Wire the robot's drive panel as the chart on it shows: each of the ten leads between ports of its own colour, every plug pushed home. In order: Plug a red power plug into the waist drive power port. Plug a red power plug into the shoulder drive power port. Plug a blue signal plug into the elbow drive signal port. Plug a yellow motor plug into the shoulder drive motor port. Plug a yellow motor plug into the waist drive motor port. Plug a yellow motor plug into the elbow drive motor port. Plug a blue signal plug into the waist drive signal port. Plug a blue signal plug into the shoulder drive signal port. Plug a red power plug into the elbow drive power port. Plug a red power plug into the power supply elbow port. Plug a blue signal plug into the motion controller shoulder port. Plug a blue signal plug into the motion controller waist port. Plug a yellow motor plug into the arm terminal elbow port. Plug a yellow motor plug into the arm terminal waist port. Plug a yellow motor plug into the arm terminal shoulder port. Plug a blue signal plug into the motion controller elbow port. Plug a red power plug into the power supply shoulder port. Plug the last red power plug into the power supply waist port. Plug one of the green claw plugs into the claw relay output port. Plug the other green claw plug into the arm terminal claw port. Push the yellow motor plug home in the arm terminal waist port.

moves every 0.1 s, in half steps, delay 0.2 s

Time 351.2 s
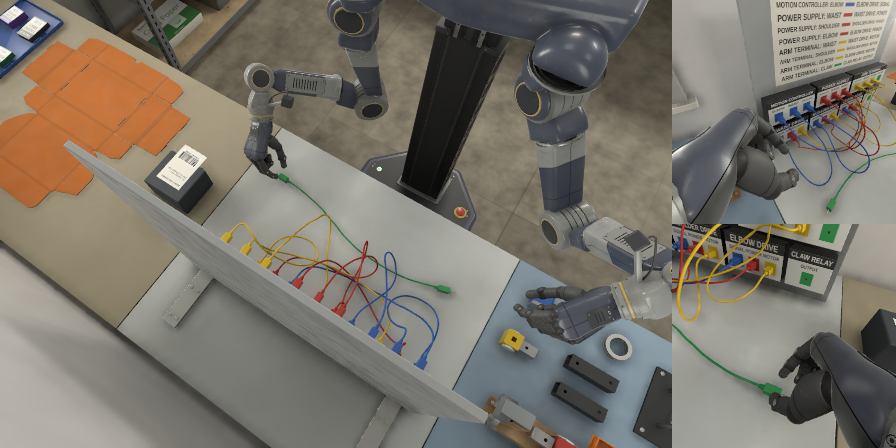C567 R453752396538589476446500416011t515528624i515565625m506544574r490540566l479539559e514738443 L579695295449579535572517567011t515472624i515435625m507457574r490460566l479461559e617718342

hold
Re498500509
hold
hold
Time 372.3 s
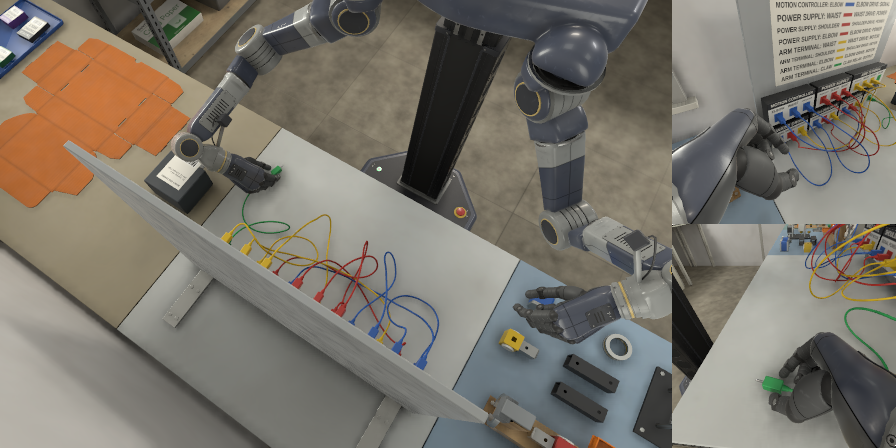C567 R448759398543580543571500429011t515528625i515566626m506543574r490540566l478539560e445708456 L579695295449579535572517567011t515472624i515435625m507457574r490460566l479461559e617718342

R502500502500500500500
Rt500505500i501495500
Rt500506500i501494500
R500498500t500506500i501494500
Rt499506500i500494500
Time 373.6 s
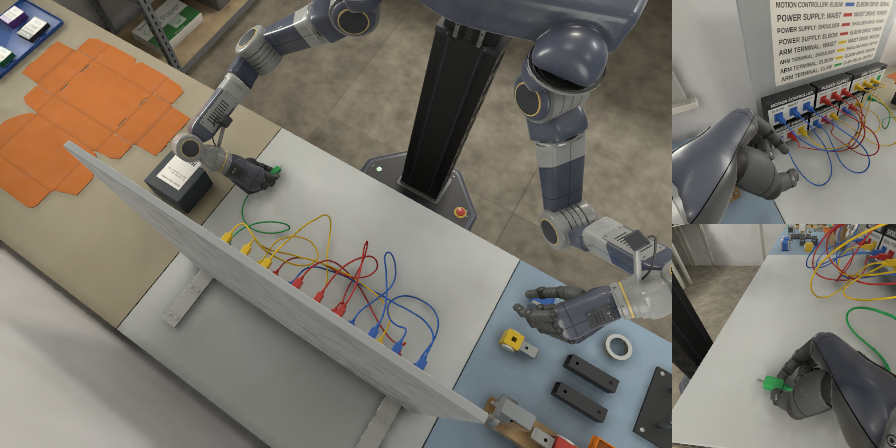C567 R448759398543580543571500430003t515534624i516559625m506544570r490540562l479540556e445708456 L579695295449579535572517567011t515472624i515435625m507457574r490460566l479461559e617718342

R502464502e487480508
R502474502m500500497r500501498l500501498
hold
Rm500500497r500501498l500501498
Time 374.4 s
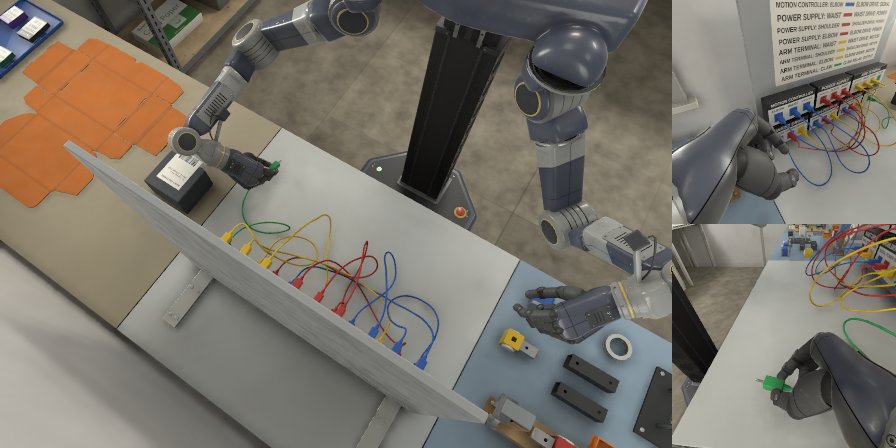C567 R448753398543580542570500429003t515534624i516559625m506544564r491541557l478541552e443705458 L579695295449579535572517567011t515472624i515435625m507457574r490460566l479461559e617718342

R489448484500542500500
R485460476500550500500e512502534
R483470475500552500500e514504534
R483474473500552500500
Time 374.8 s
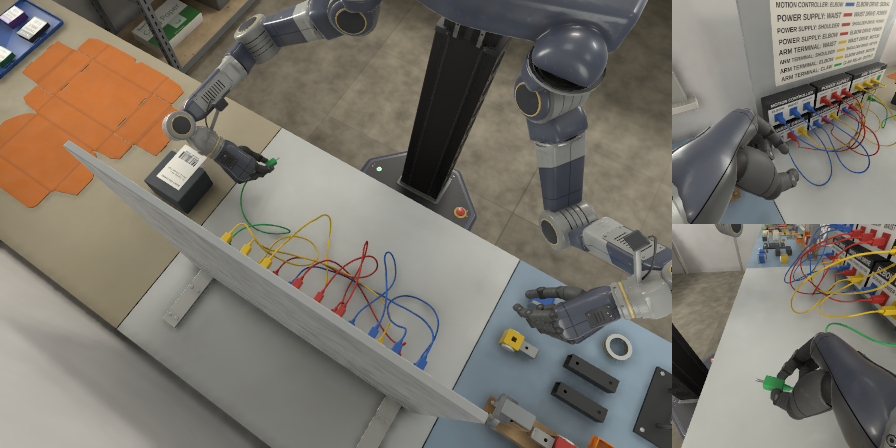C567 R446743394552580531551500414003t515534624i516559625m506545563r490542556l478542551e445705465 L579695295449579535572517567011t515472624i515435625m507457574r490460566l479461559e617718342

R485476472500552500500
R485474474500554500500
R487474474500554502500e528514529
R487474474500552502500e526510528
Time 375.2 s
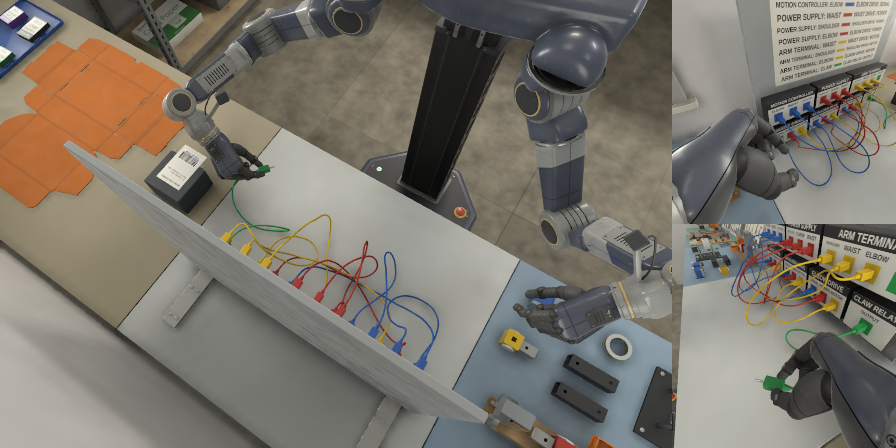C567 R442738387560580508513501401003t515534624i516559625m506545563r490542556l478542551e451708472 L579695295449579535572517567011t515472624i515435625m507457574r490460566l479461559e617718342

R487476472500552500500e527512524
R487478472500554500500e526512520
R487476474500554500500
R489476474500554500500
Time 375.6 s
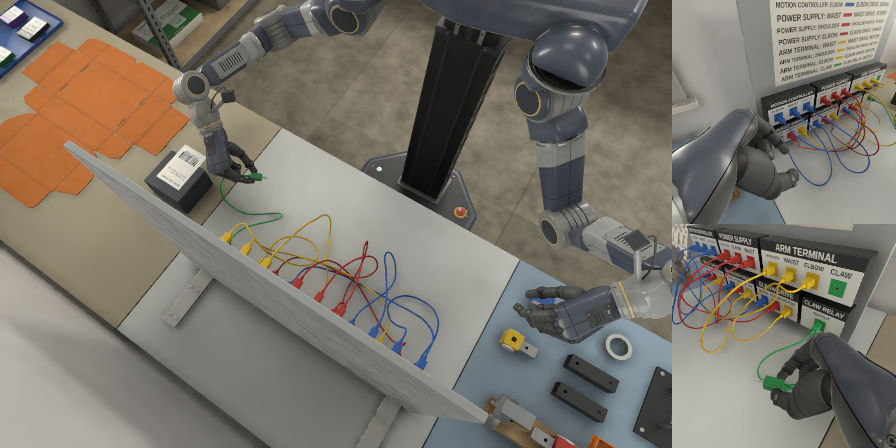C567 R439732380558580484472501404003t515534624i516559625m506545563r490542556l478542551e456711477 L579695295449579535572517567011t515472624i515435625m507457574r490460566l479461559e617718342

R491476475500552502500t503517494r500501500
R494478479500552502500
R497482482500554500500
R499484486500554500500e511516492
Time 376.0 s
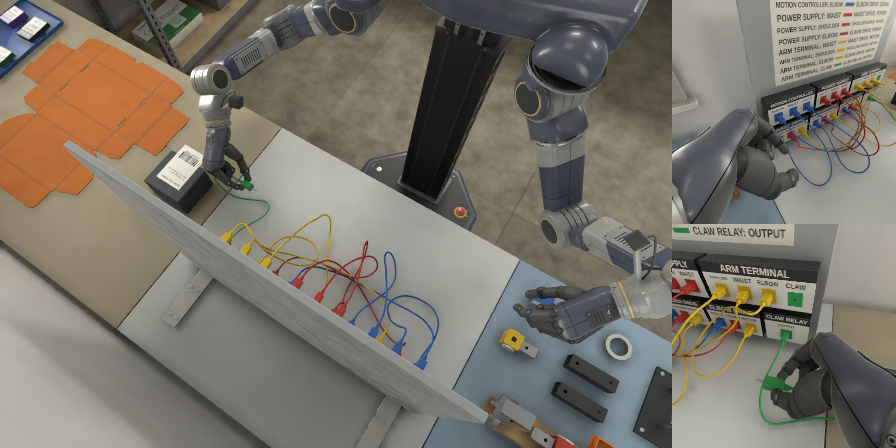C567 R436727373546581463436501423003t515534624i516559625m506545563r490542556l478542551e461713479 L579695295449579535572517567011t515472624i515435625m507457574r490460566l479461559e617718342

R499484486500554500500
R499486486500554500500
R499486486502552500500
R499486486502552500500
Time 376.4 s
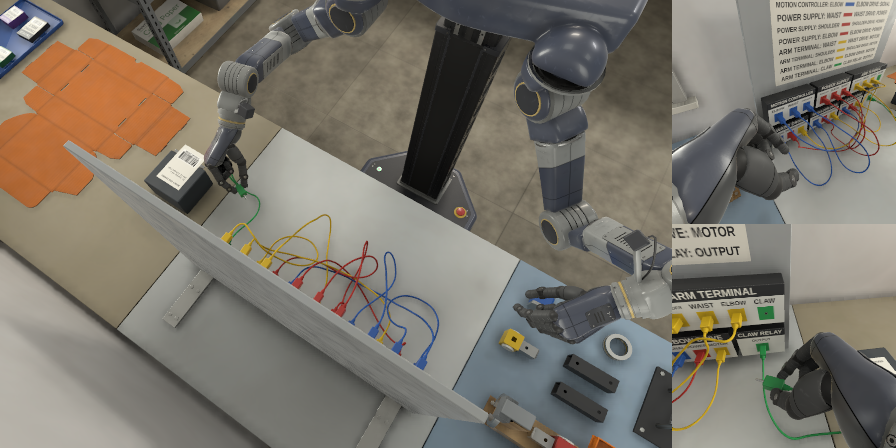C567 R435724369527581448411501455003t516534624i516559625m506545563r490543556l478542551e463718475 L579695295449579535572517567011t515472624i515435625m507457574r490460566l479461559e617718342

R499486484500554502500
R497486484500554502500e472504426
R499486484502554500500e462492417
R499486484502554500500e463486409
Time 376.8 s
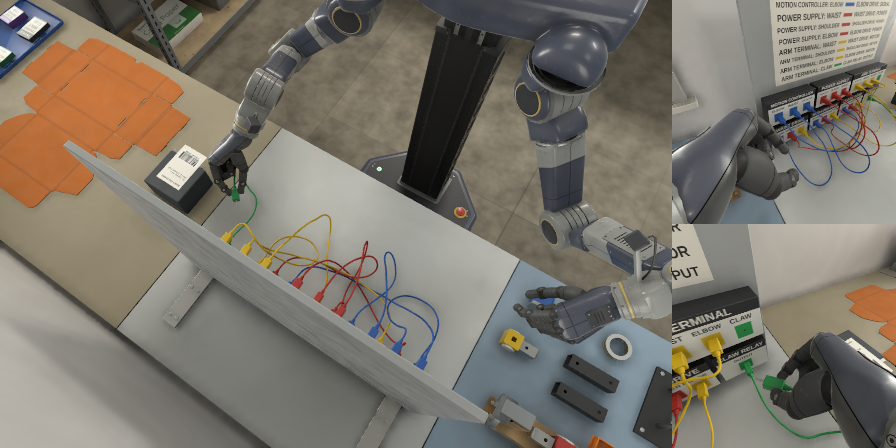C567 R434721365504581441400501494003t516534624i516559625m506545563r490543556l478542551e460722461 L579695295449579535572517567011t515472624i515435625m507457574r490460566l479461559e617718342

R499486484500552502500e466484407
R497488482500550502500e472480405
R491490473500546500500e479476408
R485496462500538500500
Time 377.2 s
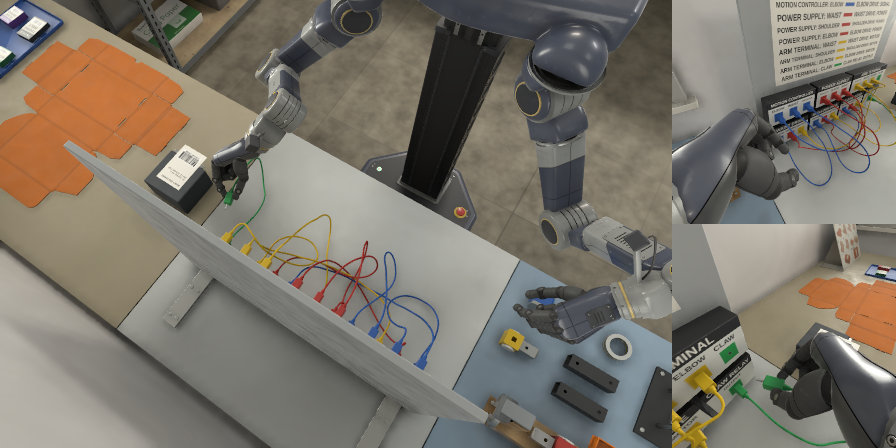C567 R432718361481581445406501534003t516534624i516559625m506545563r490543556l478542551e453719441 L579696295449579535572517567011t515472624i515435625m507457574r490460566l479461559e617719342

R478504459502524500500
R477506462500512500500
R480506471
R486506480
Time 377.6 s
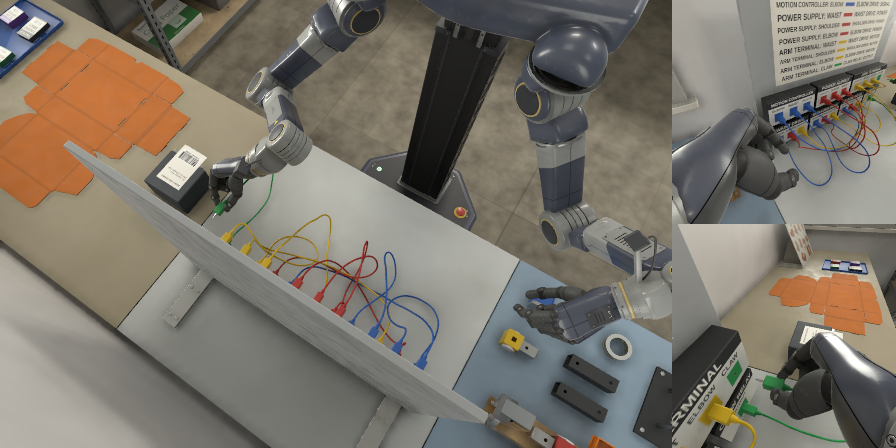C567 R428717353468581452417500556003t516534624i516559625m506545563r490543556l478542551e451714427 L579696295449579535572517567011t515472624i515435625m507457574r490460566l479461559e617718342

R492502491500500500500
R498500498
hold
hold
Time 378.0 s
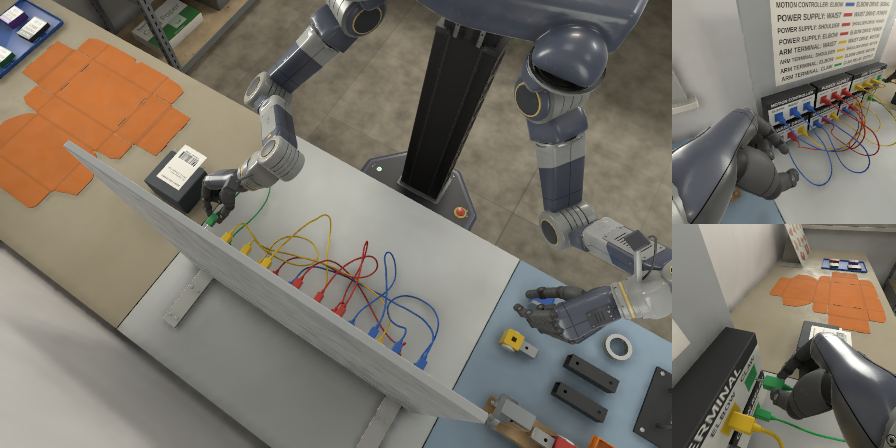C567 R425718349467581452418500557003t516534624i516559625m506545563r490543556l478542551e451713425 L579695295449579535572517567011t515472624i515435625m507457574r490460566l479461559e617718342

hold
hold
hold
R498498502498498500500
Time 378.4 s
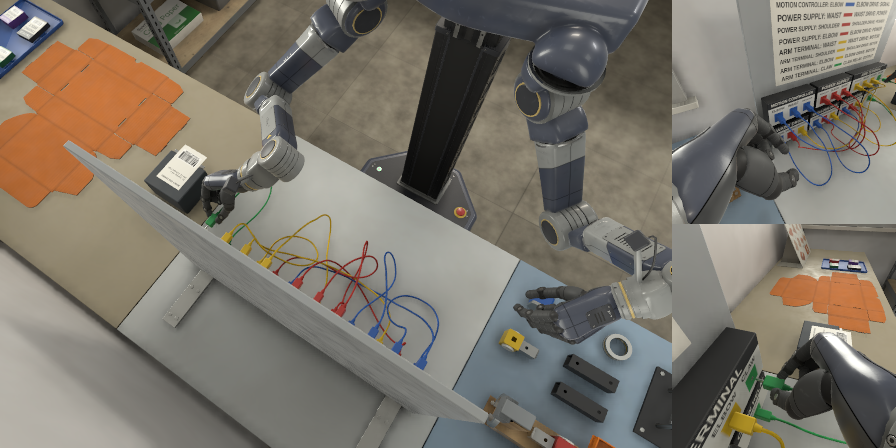C567 R425719349467581452418500557003t516534624i516559625m506545563r490543556l478542551e451713425 L579696295449579535572517567011t515472624i515435625m507457574r490460566l479461559e617718342

R496500501496496501500
hold
R498500502498496502500
R496500501496496503500
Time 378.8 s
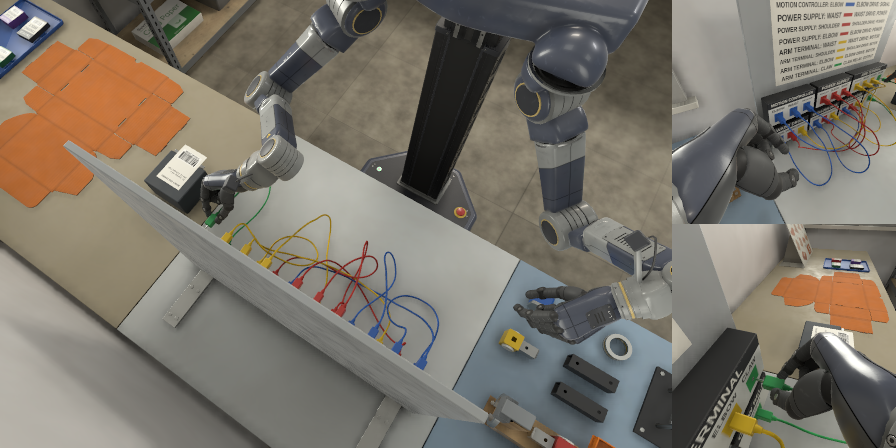C567 R425719348468580450417501556003t516534624i516559625m506545563r490543556l478542551e451714426 L579696295449579535572517567011t515472624i515435625m507457574r490460566l479461559e617718342

R496500501496496501500
R498498498
R498498498
R498500498
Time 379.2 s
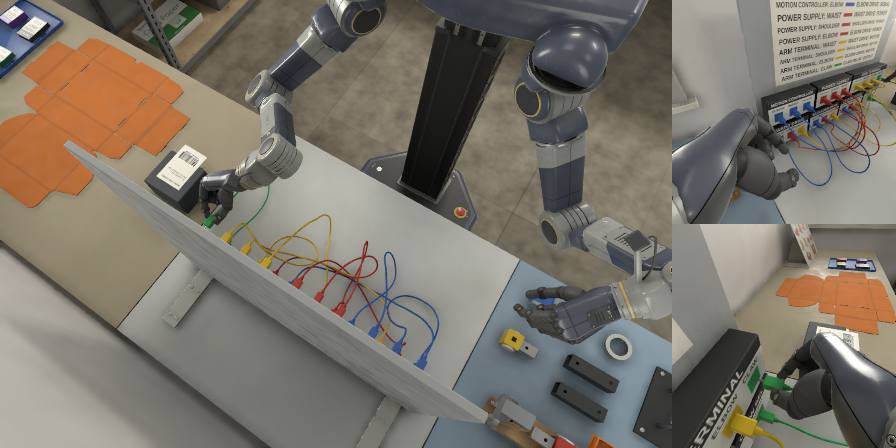C567 R424719348469579448415501553003t516534624i516559625m506545563r490543556l478542551e451715428 L579695295449579535572517567011t515472624i515435625m507457574r490460566l479461559e617718342

R498500498
hold
R500498500
hold
